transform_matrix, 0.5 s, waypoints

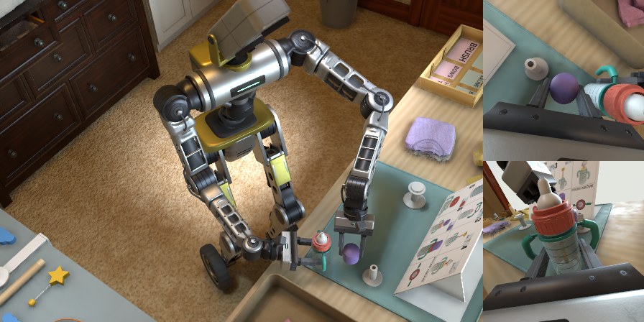R 511 -8 798, 50 85 -16, 86 -51 0, 55. L 570 61 823, 35 -30 -89, -65 -76 0, 48. Base. Camera 1301 -578 2360, -60 27 -75, 49 87 -8
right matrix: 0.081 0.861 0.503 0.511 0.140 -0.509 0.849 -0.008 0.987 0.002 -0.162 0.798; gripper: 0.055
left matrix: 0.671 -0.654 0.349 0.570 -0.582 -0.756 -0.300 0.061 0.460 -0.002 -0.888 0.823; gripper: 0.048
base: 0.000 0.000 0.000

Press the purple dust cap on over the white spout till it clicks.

right matrix: 0.080 0.860 0.503 0.511 0.142 -0.510 0.849 -0.008 0.987 0.003 -0.163 0.798; gripper: 0.045
left matrix: 0.671 -0.655 0.348 0.541 -0.582 -0.756 -0.299 0.028 0.459 -0.002 -0.888 0.926; gripper: 0.042
